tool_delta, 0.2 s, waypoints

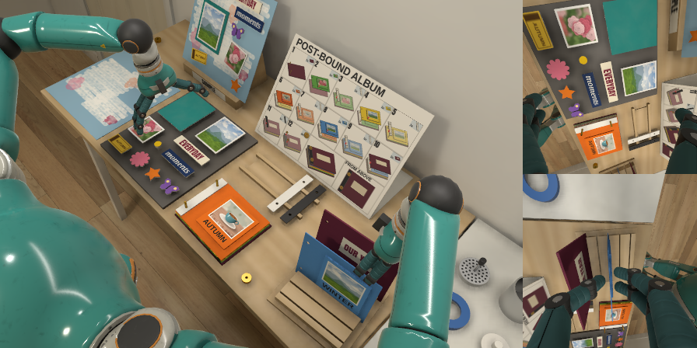R 209 770 382, -21 98 2, -65 -13 -75, 12, tips 0 -15 145, 12 14 147, -12 14 147. L -216 791 813, 18 98 5, 86 -18 48, 126, tips 0 94 133, 12 -93 134, -12 -93 134. Base. Camera 963, 0 79 62, 100 -1 0

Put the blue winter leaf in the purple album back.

R500500502500500500501t500499500i500500500m500500500 Lt500500501i500501500m500500500
